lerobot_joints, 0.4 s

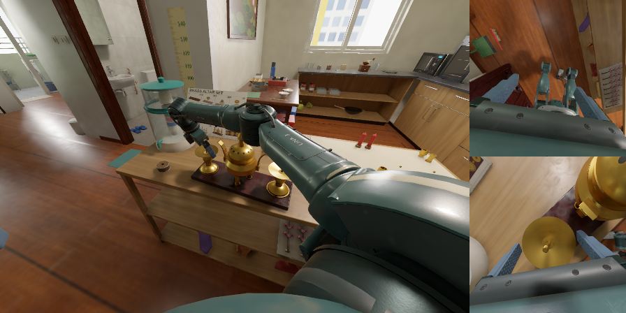R joints 91 19 -99 41 -104 94 112, 635 -300 140, 0 -38 -93, -100 1 -1, 110. L joints 107 43 -64 118 -59 115 -94, 314 160 355, 0 0 -100, 0 -100 0, 110. Torso joints 334. Base. Head -37 36. Camera 99 -53 518, 65 -49 -59, -60 -80 0
{"right_j1.pos": 91.3, "right_j2.pos": 19.1, "right_j3.pos": -98.7, "right_j4.pos": 41.0, "right_j5.pos": -103.6, "right_j6.pos": 93.8, "right_j7.pos": 112.4, "right_grip.pos": 100, "left_j1.pos": 107.0, "left_j2.pos": 42.6, "left_j3.pos": -64.2, "left_j4.pos": 118.3, "left_j5.pos": -58.7, "left_j6.pos": 114.9, "left_j7.pos": -94.2, "left_grip.pos": 100, "t1.pos": 334.0, "forward.pos": 0.0, "left.pos": 0.0, "turn_left.pos": 0.0, "pan.pos": -37.0, "tilt.pos": 36.0}

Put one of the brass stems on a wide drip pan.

{"right_j1.pos": 98.3, "right_j2.pos": 18.4, "right_j3.pos": -97.5, "right_j4.pos": 39.1, "right_j5.pos": -102.6, "right_j6.pos": 100.6, "right_j7.pos": 108.6, "right_grip.pos": 100, "left_j1.pos": 107.0, "left_j2.pos": 42.6, "left_j3.pos": -64.2, "left_j4.pos": 118.3, "left_j5.pos": -58.7, "left_j6.pos": 114.9, "left_j7.pos": -94.2, "left_grip.pos": 100, "t1.pos": 334.0, "forward.pos": -0.1, "left.pos": -0.2, "turn_left.pos": 0.0, "pan.pos": -36.9, "tilt.pos": 36.1}
